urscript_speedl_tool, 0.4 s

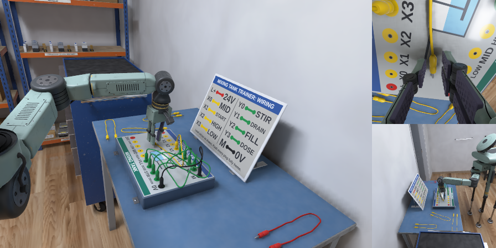R -98 476 853, -14 99 11, -77 -4 -64, 25. Base. Camera 560, 3 43 90, 100 -6 0

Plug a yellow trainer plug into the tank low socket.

speedl(in_tool([0.005, -0.001, 0.029, 0.00, 0.00, 0.00]), a=5)
rq_move(255)
set_base([0.000, 0.000, 0.000])
